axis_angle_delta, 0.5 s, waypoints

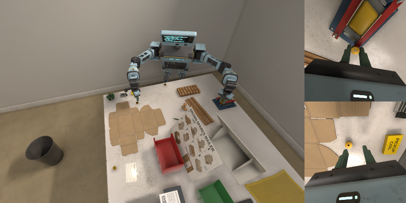R 688 -336 54, 0 1 -100, -78 -63 0, 44. L 636 467 79, 0 0 -100, 64 77 0, 25. Base. Camera 1603 19 1107, -64 -14 -75, -18 98 -3

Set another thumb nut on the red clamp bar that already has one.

left rotation: 0.00 0.00 -1.00 64.5; gripper: 0.0
base: 0.0 0.0 0.0
